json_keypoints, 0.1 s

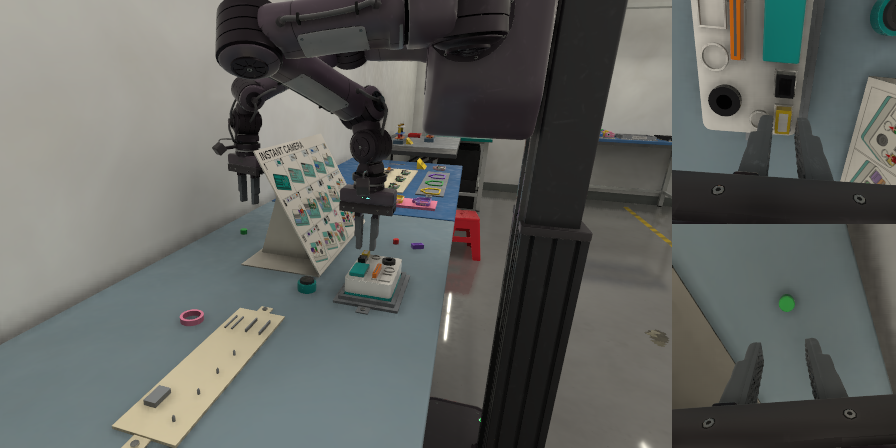R 610 -147 99, -1 0 -100, 94 -33 -1, 35. L 237 31 80, 0 0 -100, 100 0 0, 19. Base. Camera 57 851 391, 28 -91 -31, -95 -30 3
{"right": {"points": [611.1, -147.3, 219.4, 584.2, -138.2, 99.5, 636.6, -156.5, 99.2]}, "left": {"points": [236.7, 31.1, 199.7, 256.1, 30.6, 79.7, 217.6, 30.7, 79.6]}, "base": [0.0, 0.0, 0.000]}

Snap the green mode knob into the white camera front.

{"right": {"points": [620.2, -130.6, 198.5, 595.5, -118.7, 78.4, 645.4, -142.9, 78.5]}, "left": {"points": [248.0, 50.7, 214.9, 286.0, 50.2, 94.9, 210.4, 50.4, 94.8]}, "base": [0.0, -0.1, 0.000]}
